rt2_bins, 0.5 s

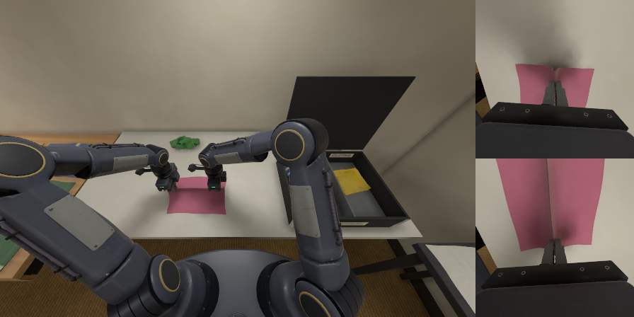R 421 93 54, 0 0 -100, 100 0 0, 2. L 421 290 54, 0 0 -100, 100 0 0, 2. Base. Head 0 49. Camera 51 2 686, 66 0 -75, 0 -100 0

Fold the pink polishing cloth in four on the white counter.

0 105 95 176 128 128 128 255 104 95 176 128 128 128 255 128 128 128 128 128
